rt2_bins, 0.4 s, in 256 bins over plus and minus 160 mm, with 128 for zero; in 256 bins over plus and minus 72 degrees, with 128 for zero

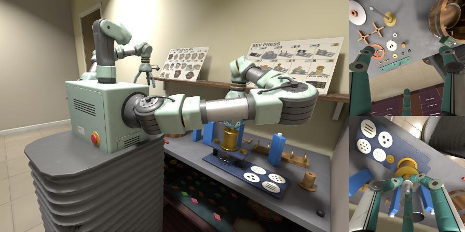R 379 -364 989, 0 0 -100, 15 99 0, 19, tips 0 -18 146, 19 5 146, -11 11 145. L 501 308 1095, 0 0 -100, 0 -100 0, 142, tips 0 82 147, 71 -41 147, -71 -41 147. Base. Camera -304 -548 1213, 77 57 -28, 60 -80 4

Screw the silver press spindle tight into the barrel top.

0 129 127 134 128 127 129 247 128 128 128 128 128 128 128 128 128 128 128 128 128 128 128 0 128 128 128 128 128 128 128 128 128 128 128 128
